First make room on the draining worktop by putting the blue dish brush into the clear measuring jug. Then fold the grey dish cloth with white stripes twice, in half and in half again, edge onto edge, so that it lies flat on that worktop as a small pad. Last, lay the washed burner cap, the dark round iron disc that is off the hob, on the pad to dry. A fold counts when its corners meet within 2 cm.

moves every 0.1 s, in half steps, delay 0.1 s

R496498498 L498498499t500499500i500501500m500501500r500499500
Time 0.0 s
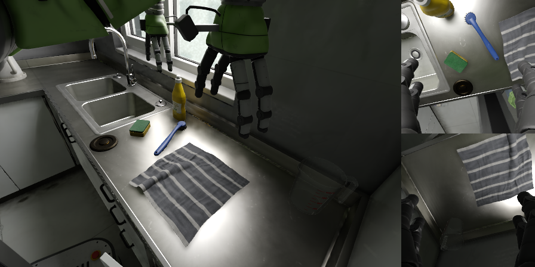C536 R514537324500600500455500589126t518426647i518574647m482574647r482426647e449502292 L465548427500600500545500411126t518574647i518426647m482426647r482574647e403508386

R492506507500498500500t500506500i500494500m500494500r500506500 L496500498500504500500t500494500i500506500m500506500r500494500
R483518521501494498500t500512500i500489500m500489500r500511500 L494502499500512500500t500488500i500512500m500512500r500488500
R472534540503490499500t500511500i500489500m500489500r500511500 L491504500500524500500t500489500i500511500m500511500r500489500
R459548556503484499500t500509499i500490499m500490499r500510499e495524511 L487504503501536498500t500491500i500511500m500511500r500489500e501522503
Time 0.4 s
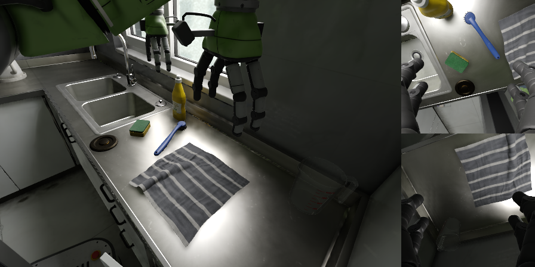C536 R512539327500600500452500588114t518435647i518565647m482565647r482435647e448504293 L464548427500600500540500408113t518565647i518435647m482435647r482565647e403509386

R450560569503480499500t500506500i500489500m500489500r500511500 L486506502503544499500t500494500i500511500m500511500r500489500
R446566578504480497500t500505500i500489500m500489500r500511500 L485508504502550501500t500495500i500511500m500511500r500489500
R443570579504480497500t500505500i500488500m500488500r500512500 L483508503502554501500t500495500i500511500m500511500r500489500
R443572579504478497500t500507500i500489500m500489500r500511500 L483510503500554500500t500493500i500511500m500511500r500489500
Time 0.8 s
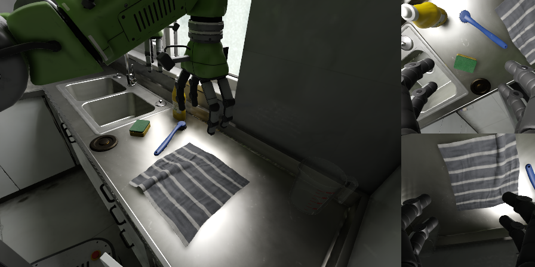C536 R501554345501600502439499579089t518445647i518550647m482550647r482450647e442515298 L461550428500600501503501400089t518555647i518450647m482450647r482550647e401514386

R445572580504478497500t500508500i500489500m500489500r500511500 L484510501500554500500t500492500i500511500m500511500r500489500
R445572580504478497500t500508500i500488500m500488500r500512500 L486508502500554500500t500492500i500511500m500511500r500489500
R445570580504478497500t500509500i500488500m500488500r500512500e491532518 L485508504503554499500t500491500i500512500m500512500r500488500e492512498
R444570582505478498500t500509500i500488500m500488500r500512500e488512514 L485510504503554499500t500491500i500512500m500512500r500488500e490510497
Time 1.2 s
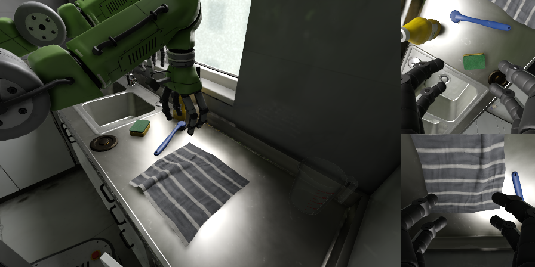C536 R491568360502600504429499570068t518454647i518538647m482538647r482462647e438524303 L459552429501600501469502405069t518546647i518462647m482462647r482538647e400517386

R445568580505478498500t500509500i500495500m500495500r500505500 L484508501502554501500t500492500i500506500m500506500r500494500
R445572580504478497500t500511500i500496500m500496500r500504500 L484510501502556501500t500489500i500506500m500506500r500494500
R445570580504478495500t500505500 L484508501502556501500t500488500
R447570581504478495500t500509498i500483496m500483496r500517496 L486508502502554501500t500496499i500508498m500508498r500492498e492510498
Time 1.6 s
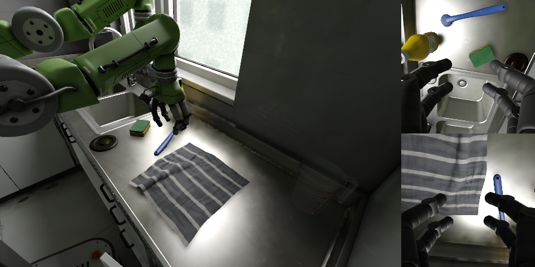C536 R478585379503600506417499556047t518467647i518529647m482529647r482471647e433530311 L456554430502600502431503428044t518531647i518472647m482472647r482528647e397521385

R450566576504480495500t500503500i500499500m500499500r500501500e492518525 L486510502502554501500t500485496i500525492m500525492r500475492e492508498
R453558568504482497500t500506500i500495499m500495499r500505499 L485508504502554501500t500497499i500503499m500503499r500497499
R462544555504484497500t500501500i500507501m500507501r500493501 L484506501502554501500t500487497i500512496m500512496r500488496
R474532539504488497500t500501501 L485508499504554502500t500504502i500487504m500487504r500513504
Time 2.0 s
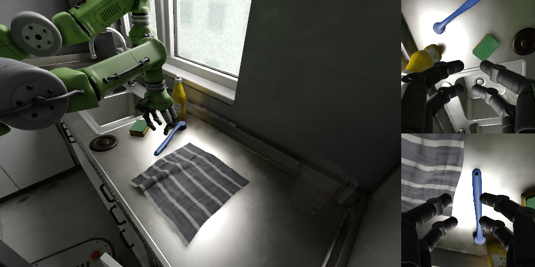C536 R469596393504600508411500546035t518472646i518523646m482523646r482477646e431532318 L453556431502600503411503455023t518523645i518485644m482485644r482515644e395522385

R486518520t500500501 L484510501504556502500i500489503m500489503r500511503e492514498
R495504506503498499500e500498504 L485508499502554501500e492510498
L484508501502554501500e491510500
R500498496t500500499e502498501 L486508502504554502500e491512500
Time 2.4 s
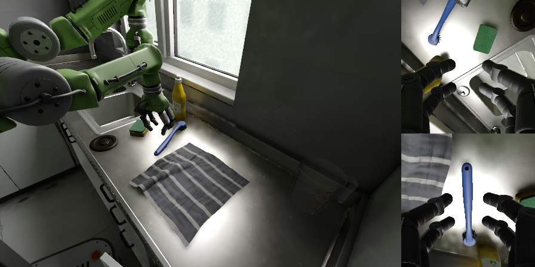C536 R467600397505599509409501542039t518473647i518528646m482528646r482472646e430533321 L450559432503600503400503498036t518526647i518475646m482475646r482525646e393526384

Re502496501 L486508502504554502500e492512498
L486508502504556502500
L484510501504556502500e492512498
Re501496503 L484510501504554502500e492510498
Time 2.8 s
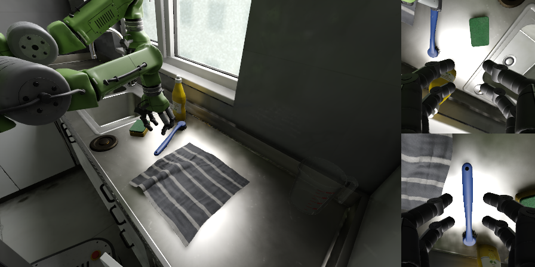C536 R467600397505599509409500542040t518472646i518528646m482528646r482472646e430532321 L447560433504600505406502533036t518526647i518474646m482474646r482526646e391528384

R499498497 L486508502504554502500e492508498
L486508502504554502500
L486506502504554502500
L484508501504554502500e492510498
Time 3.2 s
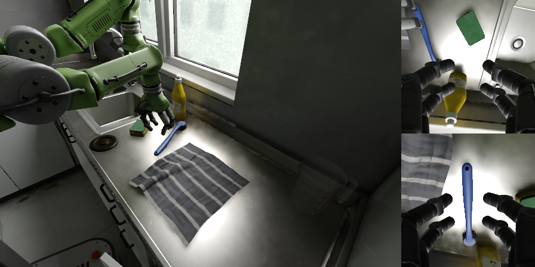C536 R467600397505599509409500542040t518472646i518528646m482528646r482472646e430532321 L444563434504600505425500566036t518526647i518474646m482474647r482526646e389530383

L484510501503554504500e490506497
Re501496503 L484508501504554502500e492508498
L484510501504556502500e492512498
L486508502504556502500e492510498
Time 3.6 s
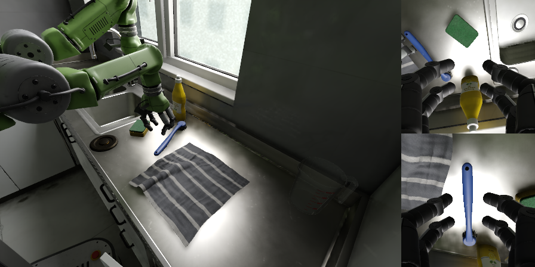C536 R467600397505599509409500542040t518472646i518528646m482528646r482472646e430532321 L441565435505600506461497592036t518526647i518474647m482474647r482526647e386533382

L487508500505554503500
L486508502505554503500e493510496
L484508501505554504500e493506496
L484508501505554504500e492506498
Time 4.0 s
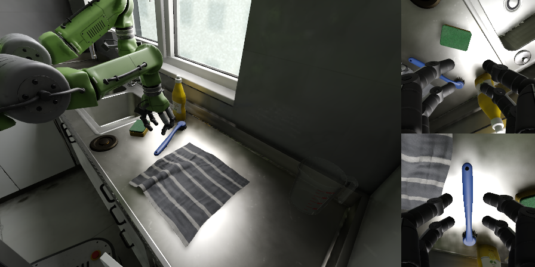C536 R467600397505599509409500542040t518472646i518528646m482528646r482472646e430532321 L438567436506600506494494600036t518526647i518474647m482474647r482526646e385535382

Re501500503 L486508502505554503500e492510498
Re501496503 L486508502505554503500e492510498
Re501494503 L484508501505554503500e492508498
Re501494503 L484508501503554504500e492508498
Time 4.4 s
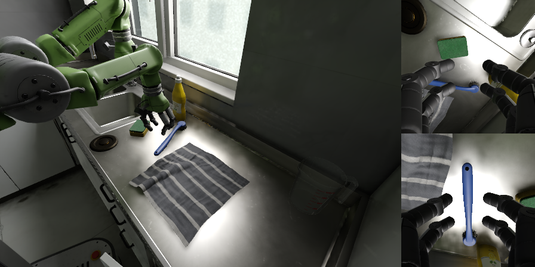C536 R467600397505599509409500542040t518472646i518528646m482528646r482472646e430531321 L436569437506600507533491594036t518526647i518474647m482474647r482526647e383537381

L487508500504552502500
L488508501504546502500e495508497
L489506499504536502500e495502497
L494500499504524502500
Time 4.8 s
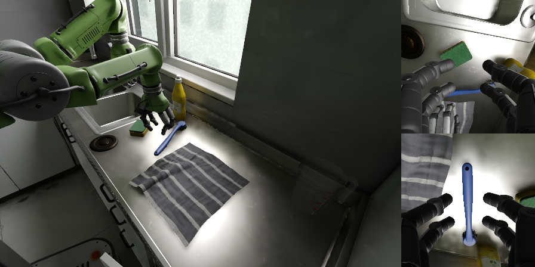C536 R467600397505599509409500542040t518472646i518528646m482528646r482472646e430530321 L433571438507599507565490575036t518526647i518474647m482474647r482526646e380538380

L495500497502514501500
hold
hold
hold
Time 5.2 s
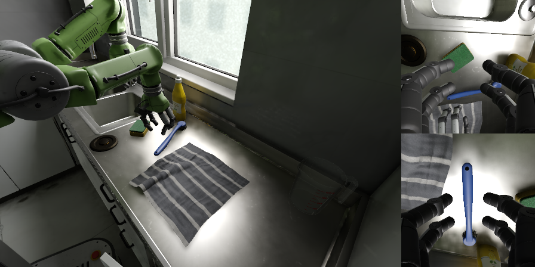C536 R467600397505599509409500542040t518472646i518528646m482528646r482472646e430530321 L432571438507599508570490571036t518526647i518474647m482474647r482526647e380539380

hold
hold
R498496495 L498496495
hold
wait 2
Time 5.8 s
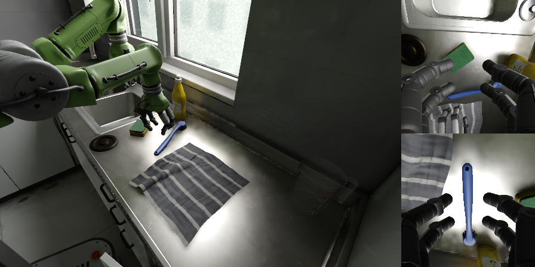C536 R467599396505599509409500542040t518472646i518528646m482528646r482472646e430530321 L432571437507599508570490571036t518526647i518474647m482474647r482526647e380539380

R500520500
R500542500
R502562501
R503566504
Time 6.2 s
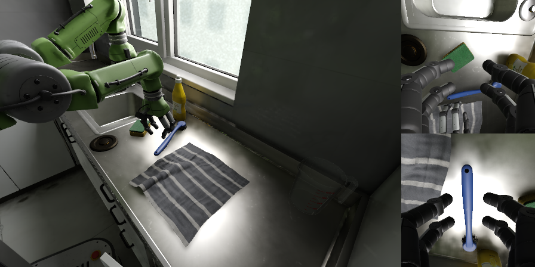C536 R467605397505599509409500542040t518472646i518528646m482528646r482472646e430532322 L432571438507599508570490571036t518526647i518474647m482474647r482526646e380539380

R501566503
R501556503
R502544501e506520510 Le502498501
R500532500
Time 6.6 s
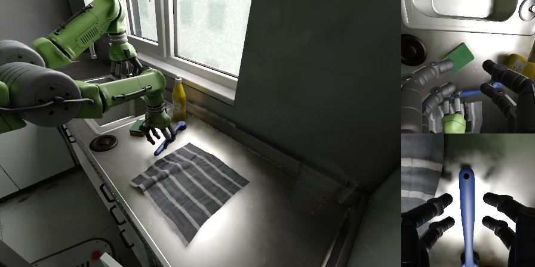C536 R467619398505600509409500542040t518472646i518528646m482528646r482472646e432536325 L432571438507599508570489571036t518526647i518474647m482474647r482526646e380539380

R498518499
hold
hold
R500498496
Rt500502500i500498500m500498500r500502500
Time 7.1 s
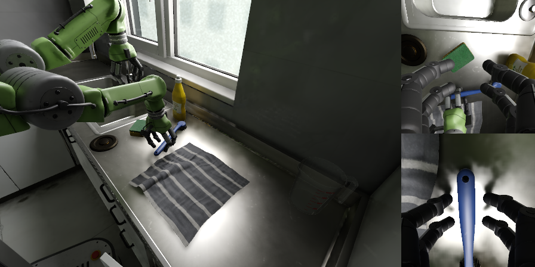C536 R467622398505599509409500542040t518472646i518528646m482528646r482472646e432538325 L432571438507599508570490571036t518526647i518474647m482474647r482526646e380538379

Rt500504500i500496500m500496500r500504500
Rt500504500
Rt500504500i500496500m500496500r500504500
Rt500504500i500496500m500496500r500504500
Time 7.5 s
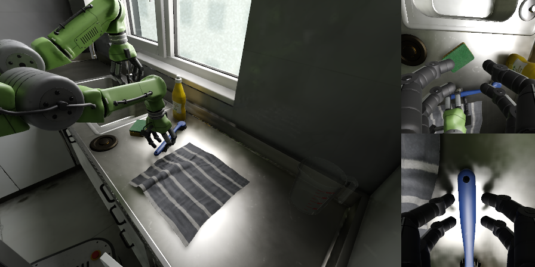C536 R468622398505599509409500542033t518476646i518525646m482525646r482475646e432538325 L432571438507599508570490571036t518526647i518474647m482474647r482526647e380538379

Rt500504500i500496500m500496500r500504500
Rt500504500i500496500m500496500r500504500
Rt500504500i500496500m500496500r500504500
Rt500504500i500496500m500496500r500504500
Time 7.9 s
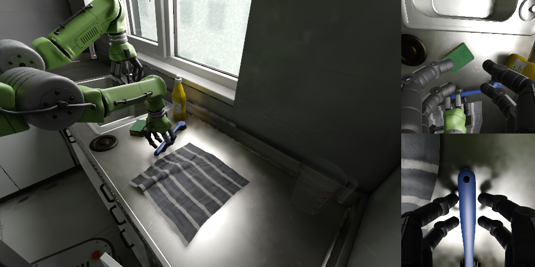C536 R468622398505599509409500542024t518481646i518520646m482520646r482480646e432538325 L432571438507599508570490571036t518526647i518474647m482474647r482526647e380538379

Rt500499500i500496500m500496500r500504500
Rt500501500i500499500m500499500r500501500
Rt500509496i500488495m500488495r500512495
R499500497t500518492i500476489m500476489r500524489
Rt500522489i500469484m500469484r500531484
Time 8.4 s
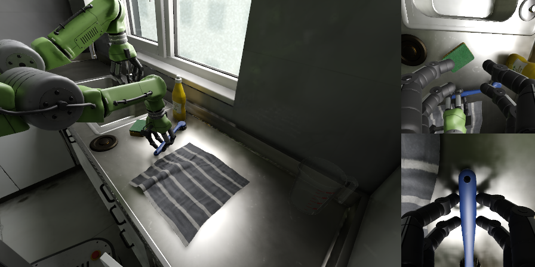C536 R468622398505599509409500542019t518483646i518518646m482518646r482482646e432538325 L432571438507599508570490571036t518526647i518474647m482474647r482526647e380538379

Rt500515493i500476489m500477489r500524489
Rt500511496i500480491m500480491r500521491
Rt500512495i500479490m500479490r500522490
Rt500513494i500478489m500478489r500523488
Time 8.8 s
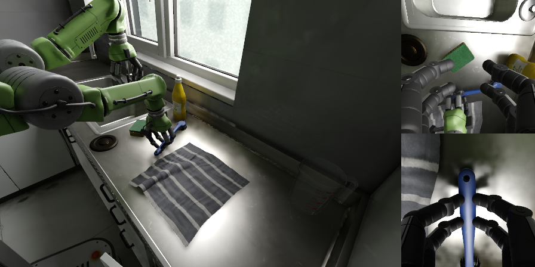C536 R468621399505599509409500542009t518488644i518513645m482513645r482486645e432538326 L432571437507599508570489571036t518526647i518474647m482474647r482526647e380538380

Rt500514494i500477489m500477489r500524488
Rt500515493i500476488m500476488r500525487
Ri500475487m500475487r500527486
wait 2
Rt500513493i500477488m500477488r500524487
Rt500503498i500490495m500490495r500511495
Rt500491502i500506501m500506501r500495501
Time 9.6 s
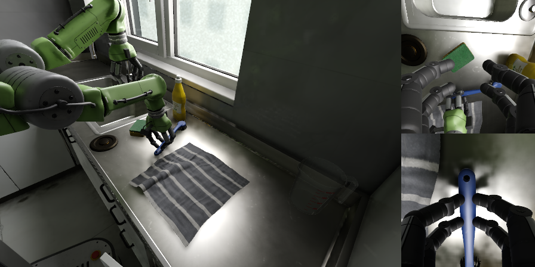C536 R468621399505599509409500542009t518489644i518513645m482513645r482486645e432537326 L432571437507599508570489571036t518526647i518474647m482474647r482526647e380538380

Rt500487503i500512502m500512502r500489502
Rt500486503i500514503m500514503r500488502
Rt500492501m500512502r500490501
Rt500498500i500503500m500503500r500497500
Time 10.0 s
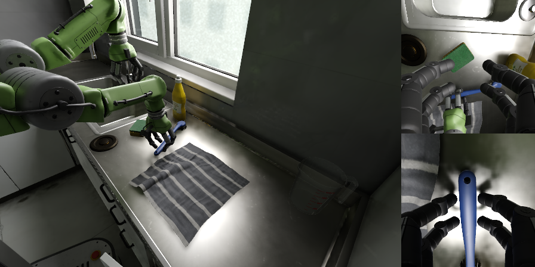C536 R468622398505599509409500542030t518477647i518523646m482523646r482477647e432538326 L432571438507599508570490571036t518526647i518474647m482474647r482526647e380538380

hold
R499498497t500501500i500499500m500498500r500501500
R500500500
R500502500m500499500
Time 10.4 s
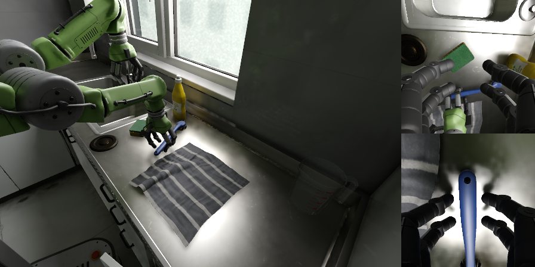C536 R468622398505599509409500542036t518474647i518526647m482526647r482474647e432538325 L432571438507599508570490571036t518526647i518474647m482474647r482526646e380538379

R502502501
R502502501
R502500501
hold
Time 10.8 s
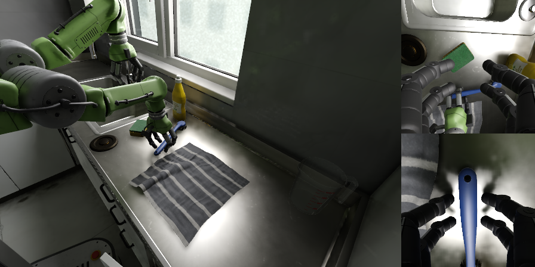C536 R468623399505599509409500542035t518475647i518525647m482525647r482474647e433537327 L432571438507599508570490571036t518526647i518474647m482474647r482526646e380538379

R499502497
hold
hold
R499500497t500503500i500497500m500497500r500503500
Rt500505500i500495500m500495500r500505500
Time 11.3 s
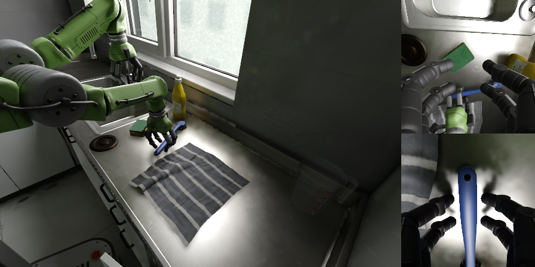C536 R468623399505599509409500542035t518475647i518525647m482525647r482474647e433537327 L432571437507599508570489571036t518526647i518474647m482474647r482526647e380538379

Rt500505500i500495500m500495500r500505500
Rt500505500i500495500m500495500r500505500
Rt500505500i500495500m500495500r500505500
Rt500505500i500495500m500495500r500505500
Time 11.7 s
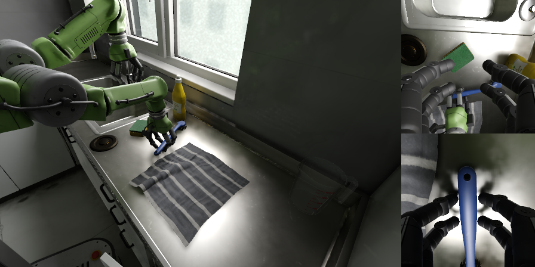C536 R468623399505599509409500542024t518481647i518521647m482520647r482480647e433537327 L432571438507599507570490571036t518526647i518474647m482474647r482526647e380538379

Rt500500499i500498500m500500499r500505500
Rt500505498i500492497m500492497r500508497
Rt500514494i500480491m500479491r500519491
Rt500522491i500470486m500469485r500529485
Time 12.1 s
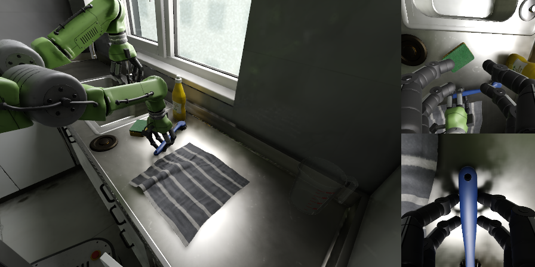C536 R468623399505599509409500542021t518482646i518519647m482519647r482483647e433537327 L432571438507599508570490571036t518526647i518474647m482474647r482526647e380538379

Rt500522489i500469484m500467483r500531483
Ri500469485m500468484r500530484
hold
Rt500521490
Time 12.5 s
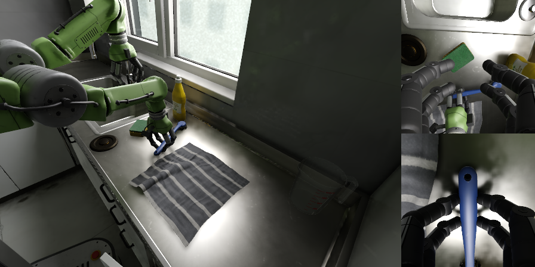C536 R468623399505599509409500542018t519484646i518518646m482517646r482484646e433537327 L432571438507599508570490571036t518526647i518474647m482474647r482526646e380538379

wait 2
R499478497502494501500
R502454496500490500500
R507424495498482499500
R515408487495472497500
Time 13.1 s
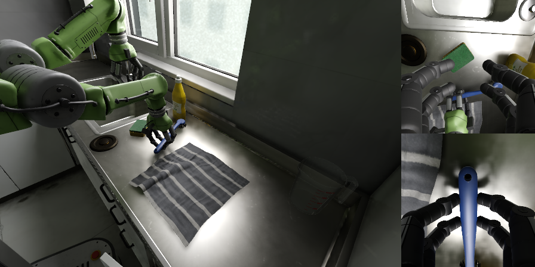C536 R468619399504599510408500539018t519484646i518518646m482517646r482484646e433536326 L432571438507599507570490571036t518526647i518474647m482474647r482526646e380538379

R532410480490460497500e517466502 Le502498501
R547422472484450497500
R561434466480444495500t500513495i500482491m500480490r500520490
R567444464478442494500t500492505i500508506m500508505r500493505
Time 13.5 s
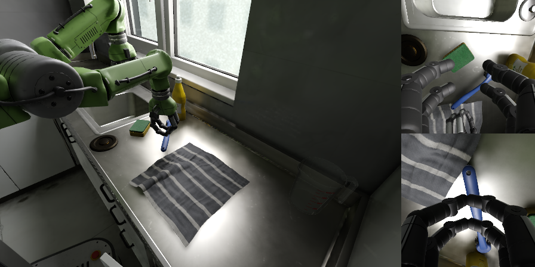C536 R474602396504600504401504513000t519494642i518504641m482505641r482495642e435530325 L432571437507599508570489571036t518526647i518474647m482474647r482526647e380538379

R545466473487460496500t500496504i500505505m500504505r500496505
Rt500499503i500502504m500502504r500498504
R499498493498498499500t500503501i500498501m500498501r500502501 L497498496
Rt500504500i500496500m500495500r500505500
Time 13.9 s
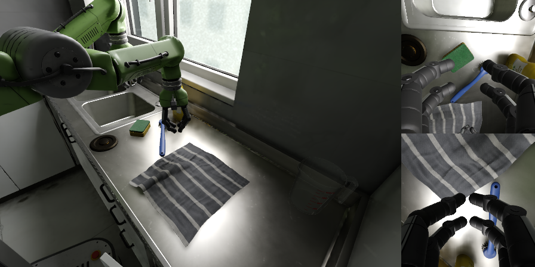C536 R484595391507600497401506485003t519490646i518509646m482509646r482491647e439523327 L432571438507599507570490571036t518526647i518474647m482474647r482526647e380538379

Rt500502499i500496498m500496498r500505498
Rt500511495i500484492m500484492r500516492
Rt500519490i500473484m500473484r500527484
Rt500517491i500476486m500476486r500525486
